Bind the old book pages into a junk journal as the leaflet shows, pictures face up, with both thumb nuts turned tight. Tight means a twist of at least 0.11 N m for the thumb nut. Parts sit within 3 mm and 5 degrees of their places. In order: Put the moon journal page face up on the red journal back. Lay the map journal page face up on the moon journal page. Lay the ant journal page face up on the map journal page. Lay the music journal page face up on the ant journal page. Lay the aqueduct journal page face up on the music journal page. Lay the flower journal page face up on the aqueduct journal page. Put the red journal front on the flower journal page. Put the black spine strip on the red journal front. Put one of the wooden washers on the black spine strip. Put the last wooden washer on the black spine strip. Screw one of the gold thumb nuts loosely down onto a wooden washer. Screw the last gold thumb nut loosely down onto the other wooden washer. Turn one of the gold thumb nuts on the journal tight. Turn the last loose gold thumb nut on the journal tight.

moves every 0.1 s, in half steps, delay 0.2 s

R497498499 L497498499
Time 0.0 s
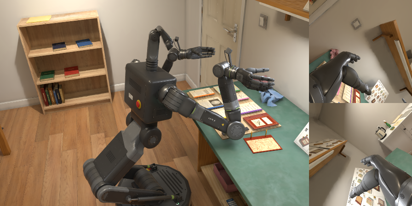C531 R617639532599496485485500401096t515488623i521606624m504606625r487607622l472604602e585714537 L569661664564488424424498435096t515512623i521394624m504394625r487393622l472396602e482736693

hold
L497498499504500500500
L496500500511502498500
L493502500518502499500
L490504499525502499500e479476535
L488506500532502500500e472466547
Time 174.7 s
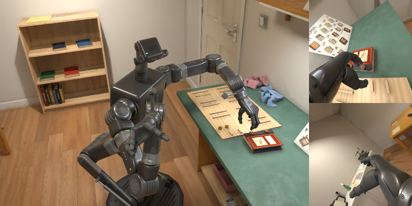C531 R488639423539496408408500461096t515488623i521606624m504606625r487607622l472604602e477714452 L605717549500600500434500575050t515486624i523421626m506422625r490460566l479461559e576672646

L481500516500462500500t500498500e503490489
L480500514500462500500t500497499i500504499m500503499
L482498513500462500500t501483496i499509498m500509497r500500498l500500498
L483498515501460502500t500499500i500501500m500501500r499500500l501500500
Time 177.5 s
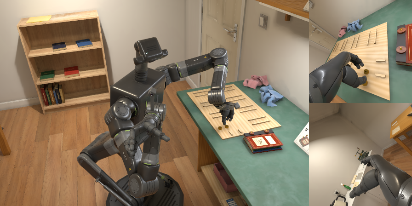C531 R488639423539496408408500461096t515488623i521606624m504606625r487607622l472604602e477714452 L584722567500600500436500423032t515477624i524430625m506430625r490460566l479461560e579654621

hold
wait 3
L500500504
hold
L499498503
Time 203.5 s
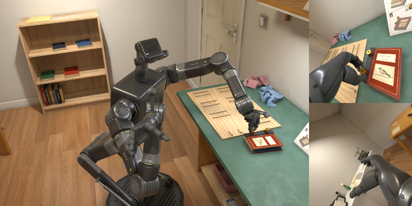C531 R488639422539496408408500461096t515488623i521606624m504606625r487607622l472604602e477714451 L611720543500600500436500423013t515468624i524438625m507441625r490458558l479459552e577651597

L501498502
hold
hold
L500500504
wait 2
L498498504
L498500504
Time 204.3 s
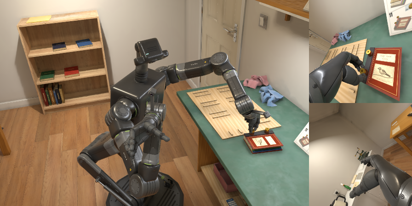C531 R488639422539496408408500461096t515488623i521606624m504606625r487607622l472604602e477714451 L611721543500600500436500423013t515468624i524438625m507441625r490458558l479459552e577651597

L497500502
hold
L497498499
hold
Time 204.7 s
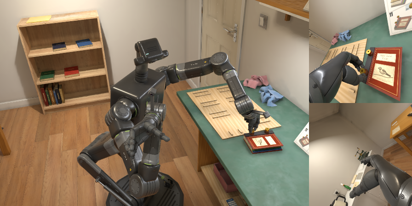C531 R488639422539496408408500461096t515488623i521606624m504606625r487607622l472604602e477714452 L611721543500600500436500423013t515468624i524438625m507441625r490458558l479459552e577652597

L500498500
L502500499
L503500501e497496495
hold
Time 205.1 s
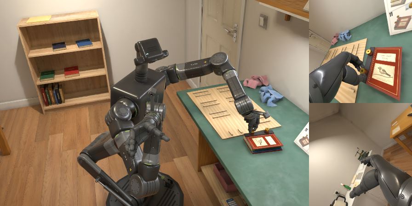C531 R488639423539496408408500461096t515488623i521606624m504606625r487607622l472604602e477714452 L611721543500600500436500423013t515468624i524438625m507441625r490458558l479459552e577652597

L500498504
hold
L499500505
hold
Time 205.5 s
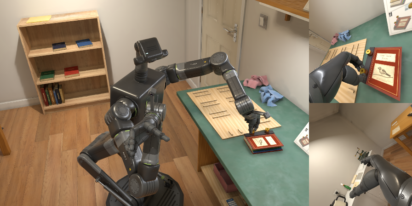C531 R488639422539496408408500461096t515488623i521606624m504606625r487607622l472604602e477714452 L611721543500600500436500423013t515468624i524438625m507441625r490458558l479459552e576651597

L498498501
hold
hold
hold
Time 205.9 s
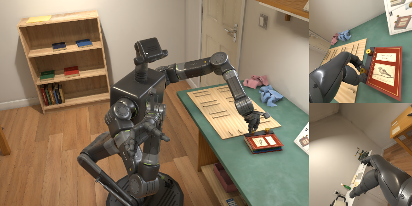C531 R488639422539496408408500461096t515488623i521606624m504606625r487607622l472604602e477714452 L611721543500600500436500423013t515468624i524438625m507441625r490458558l479459552e576651597

L499498503500522500500
L499498503500548500500
L499498503498578501500
L499496503498596501500e508484581
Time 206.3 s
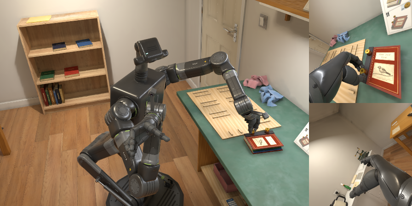C531 R488639422539496408408500461096t515488623i521606624m504606625r487607622l472604602e477714452 L611722543500600500429500430013t515468624i524438625m507441625r490458558l479459552e577651597

L499496503500606500500
L500496500500606500500e502494594
L500496500498608501500
L498496501497606499500
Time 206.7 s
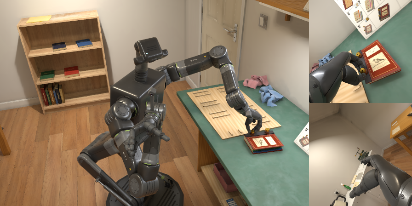C531 R488639423539496408408500460096t515488623i521606624m504606625r487607622l472604602e477714452 L611722543500600501401500488013t516468624i524438625m507441625r490458558l479459552e578648613

L498498501497598499500t499494499i500504499m499503499e494520577
L498496501497592499500
L498496501500586500500
L498498501500580500500
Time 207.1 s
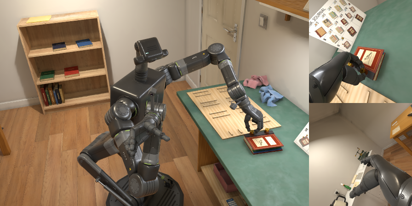C531 R488639423540496408408500460096t515488623i521606624m504606625r487607622l472604602e477714452 L611722542500600500422500563013t516467624i524438625m506441625r490458558l479459552e577652633

L500498500498576501500
L500498500498576501500e511564510
L499496498499578498500e513586502
L498498501499582498500e515594482
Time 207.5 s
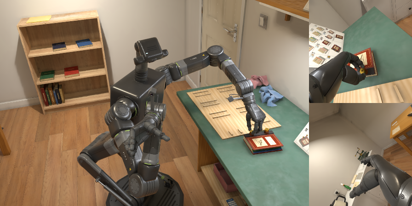C531 R488639423539496408408500460096t515488623i521606624m504606625r487607622l472604602e477714452 L611721542500600500460500592013t516467624i524438625m505441625r490458558l479459552e577656637

L499498503500592500500
L497498502500598500500
L496496500498588501500
L496498500498568501500t498494498i499503499
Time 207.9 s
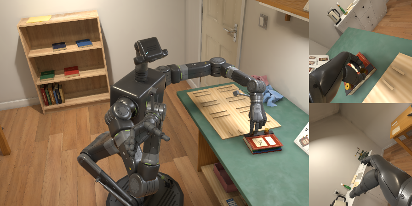C531 R488639423539496408408500461096t515488623i521606624m504606625r487607622l472604602e477714452 L611721542500600500519500598013t516467624i524438625m505441625r490458558l479459552e580672634

L496498500499540498500
Lt499495499m500502500
Lt500498500i500501500m500501500
Lt501500500i500499500m500499500
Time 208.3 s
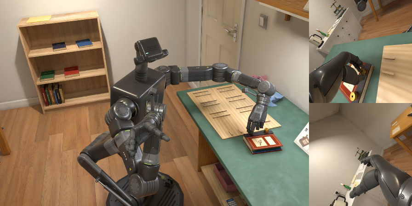C531 R488639423539496408408500460096t515488623i521606624m504606625r487607622l472604602e477714452 L611722542500600499556501583013t514468624i524439625m505441626r490458558l479459552e582676622

Lt501501500i500498500
Lt501502500i500497500m500498500
Lt501502500i500497500m500497500
Lt500505499i500494500m500492499r500500501l500500501
Li500496500m500492499r500501504l500501502
Lt500504500m501494500l500502505
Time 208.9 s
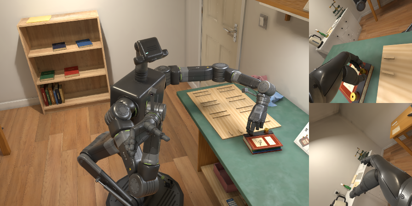C531 R488639423539496408408500461096t515488623i521606624m504606625r487607622l472604602e477714452 L611721542500600499556500583019t515470625i524435625m505438626r490458558l479459552e582676622

Lm501498500r500500504
Lr500499503l500501504
Lr500500502
Lr500500502
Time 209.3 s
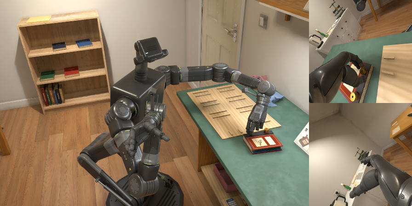C531 R488639423539496408408500461096t515488623i521606624m504606625r487607622l472604602e477714452 L611722542500600499556500583029t515475624i524432625m506431625r490459562l479461557e582676622

Ll500500501
Lr500501501
Lr500501501
Ll501500501
R498494501497500499500 Lr500501501
R495488499495502499500
R494480497491504501500
R493474495487506501500
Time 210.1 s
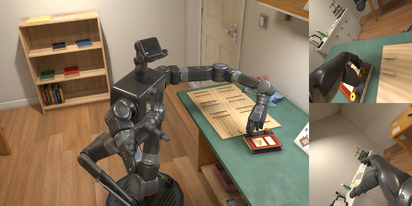C531 R488639423539495408408500460096t515488623i521606624m504606625r487607622l472604602e477714452 L611722542500600499556500583029t515475624i524432625m506432625r490460566l479461560e582676622

R491466493479508500500
R491460493475508501500e483502494
R493454495473508502500e483502494
R495448496470508504500e480500493
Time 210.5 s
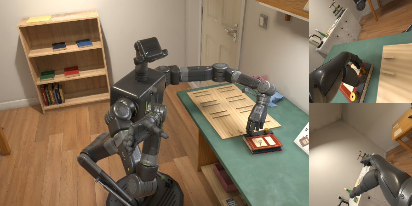C531 R487634421536487408407496464096t515488623i521606624m504606625r487607622l472604602e474714451 L611722542500600499556500583029t515475624i524432625m506432625r490460566l479461560e582676622

R496442498464508505500e473498490
R500438500460508507500e468498489
R506436503458506511500e468496489
R513434506454504513500e463494489
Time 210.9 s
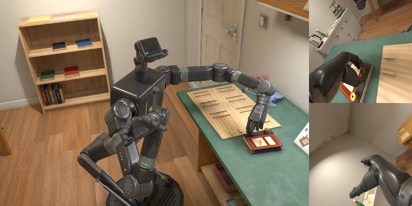C531 R486623420531468410405487472096t515488623i521606624m504606625r487607622l472604602e470713449 L611722542500600499556500583029t515475624i524432625m506432625r490460566l479461560e582676622

R524436509452502517500e461494488
R533438513450498522500e458490488
R544444516452494528500e456490489
R556452516452492533500e453488488
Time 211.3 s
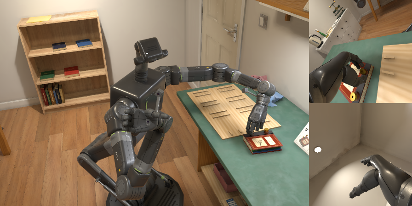C531 R490608421533442425406469483096t515488623i521606624m504606625r487607622l472604602e461712445 L611721542500600499556500583029t515475624i524432625m506432625r490460566l479461560e582676622

R565462515452488537500e452486489
R577478513456484544500e450484490
R584492509460482551500e450482490
R590510503466480557500e451478492
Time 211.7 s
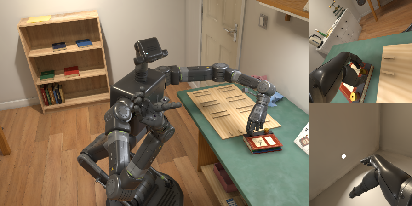C531 R501599425549431446415448490096t515488623i521606624m504606625r487607622l472604602e454709444 L611721542500600499556500583029t515475624i524432625m506432625r490460566l479461560e582676622

R595530496474480562500e454478492
R600552485481480567500e457476493
R607580477489480572500e466480494 L499498503
R623610472496480576500e488486495
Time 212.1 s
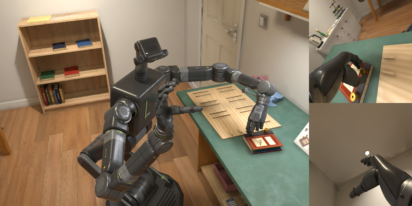C531 R523603426582449473447415498096t515488623i521606624m504606625r487607622l472604602e443704441 L611721542500600499556500583029t515475624i524432625m506432625r490460566l479461560e582676622

R649646478503478580500e523494496
R671670499506472578500e556500497
R676674536505466571500e578500498
R661658570500460563500e586494501
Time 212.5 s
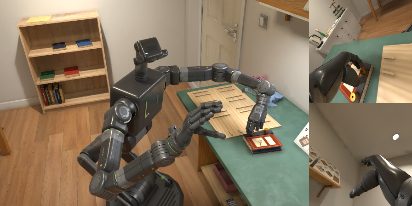C531 R546625422598491485490401497096t515488623i521606624m504606625r487607622l472604602e443702440 L611721542500600500556500583029t515475624i524432625m506432625r490460566l479461560e582676622

R642648596492456558500e588486504
R621638612487454554500e587478507
R598626619482452548500e587472510
R578616621478452545500e586468512
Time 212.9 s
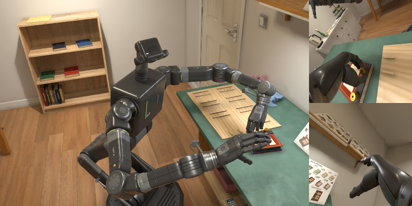C531 R582664437590541514541409504096t515488623i521606624m504606625r487607622l472604602e464701441 L611721542500600500556500583029t515475624i524432625m506432625r490460566l479461560e582676622

R557602617476452542500e583462514
R538588608476452537500e577458517
R521578595474454534500e571456519
R510566580474456531500e568452521
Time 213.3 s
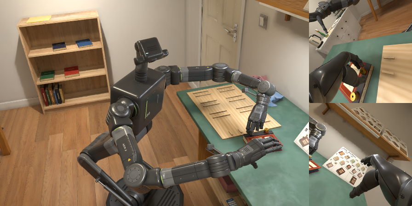C531 R596689461565569532560428534096t515488623i521606624m504606625r487607622l472604602e479694444 L611722542500600500556500583029t515475624i524432625m506432625r490460566l479461560e582676622

R499554566475460529500e563452524
R493542551476462526500e556452525
R486532539476466523500e549454525
R483524526479470519500e544458523
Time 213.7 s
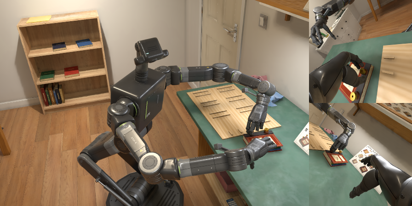C531 R597702475541585534559447561096t515488623i521606624m504606625r487607622l472604602e489687448 L611722542500600500556500583029t515475624i524432625m506432625r490460566l479461560e582676622

R482514517481474518500e537458524
R481510511481476516500e535462524
R482504506485480514500e529466522
R485498502487482510500e524470521
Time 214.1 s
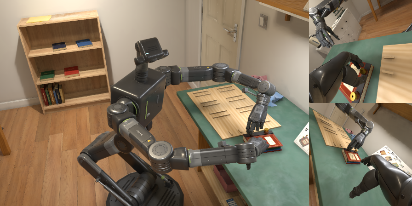C531 R592709481519595526549468581096t515488623i521606624m504606625r487607622l472604602e498676453 L611721542500600499556500583029t515475624i524432625m506432625r490460566l479461560e582676622

R486496499489486509500e523474519
R488494500491488508500e520480518
R488494500492492507500e515486514
R493496500493494504500e509490511
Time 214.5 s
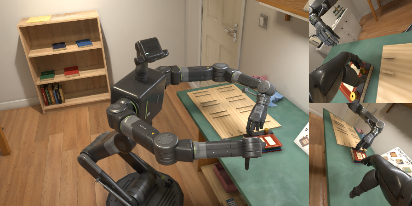C531 R590709481511598520541478588096t515488623i521606624m504606625r487607622l472604602e501671456 L611721542500600499556500583029t515475624i524432625m506432625r490460566l479461560e582676622

R495496499
hold
hold
hold
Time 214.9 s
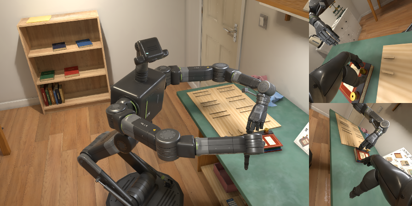C531 R588709480506599515538483591096t515488623i521606624m504606625r487607622l472604602e503669457 L611722542500600499556500583029t515475624i524432625m506432625r490460566l479461560e582676622

hold
hold
R497498502
R494496501
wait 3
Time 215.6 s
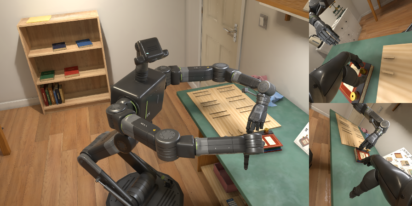C531 R588708480506599515538483591096t515488623i521606624m504606625r487607622l472604602e503669457 L611721542500600499556500583029t515475624i524432625m506432625r490460566l479461560e582676622

Rt501500500i500501500
Rt520512503i501507497m500504500r500501500
Rt550542495i502517492m500514497r499509497l499502499
Rt559572477i504532479m500534488r498516493l495508495
Rt535589458i505530478m500534485r496530483l491514489
Rt495579455m500529482l490515486
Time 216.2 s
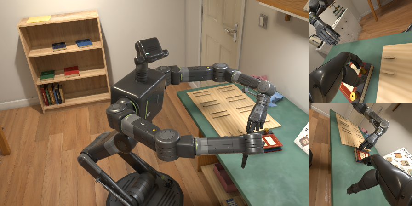C531 R588708480506599515538483591096t537500625i522611622m504611625r487609621l472605602e502669457 L611721542500600499556500583029t515475624i524432625m506432625r490460566l479461560e582676622

Rt478549471r497520484l493510490
Ri501505495m501509491r498509490
Rt491507496r499505494l498503496
R498502504t496503499i500503496r500502497l499502497
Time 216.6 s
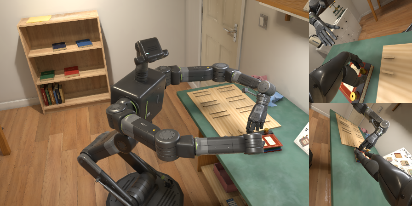C531 R588708480506599515538483591032t565596579i526638603m504649606r483639604l462619590e502669457 L611721542500600499556500583029t515475624i524432625m506432625r490460566l479461560e582676622

R502518515i500503496r500501499l499502497
R508538530
R517560548t501500500
R524574560t499500500
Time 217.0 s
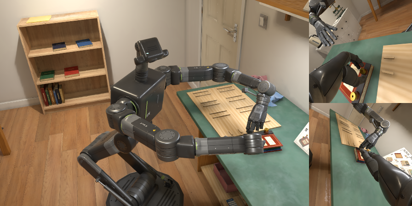C531 R588711482507599515538483591028t556604575i526640601m505653602r482645597l460620588e503671457 L611721542500600499556500583029t515475624i524432625m506432625r490460566l479461560e582676622

R529578569t499500500e533538532
R528570572t498501500e534534538
R524556565t499501500e531528537
R518540550502500499500e525524531
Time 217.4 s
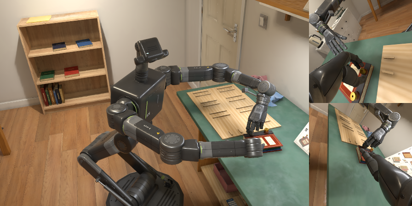C531 R594726494506599515538483591029t556603575i526641600m505653602r482645597l460621588e509678463 L611722542500600499556500583029t515475624i524432625m506432625r490460566l479461560e582676622

R510532529t501500500
R503526512
R499524503t501500500
R497524499
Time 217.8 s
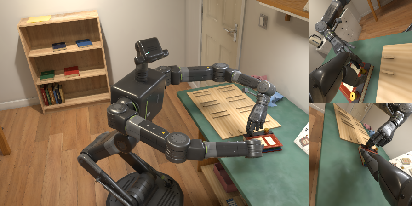C531 R597734503506599516538483591028t556604574i526641600m505653602r482645597l460621588e512682467 L611722543500600499556500583029t515475624i524432625m506432625r490460566l479461560e582676622

R496526500t499500500i500502498
R496528500t501500500i500502498m499498502
Rt499500500i500501498
R497518499i500500499
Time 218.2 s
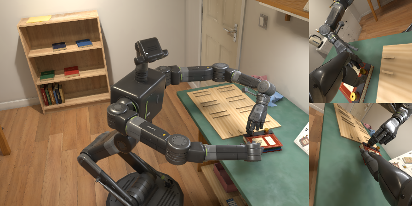C531 R597738504508598518538481591032t556604574i527644596m505657598r482646596l460621588e512685468 L611721542500600499556500583029t515475624i524432625m506432625r490460566l479461560e582676622

Rm500496505r500497504
Ri500499501m500496506r500496505
R496512500m500495507
Ri500498501m500494508r500495506 L500498500500486500500
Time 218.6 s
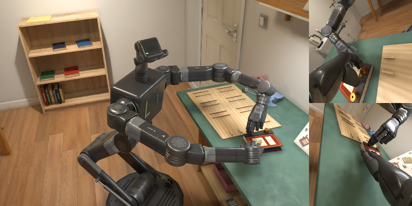C531 R598739504509598519537479590033t555604574i527646594m504658596r482648594l460621588e512686468 L611721542500600499556500583029t515475624i524432625m506432625r490460566l479461560e582676622

Ri500498501m500491511l500502497 L500498500500464500500
Ri500498500m500490512r500494507 L499498503500438500500
Ri500499499m499489512 L499496503500416500500e489480569
Ri500500498 L498496501500408500500e488462563
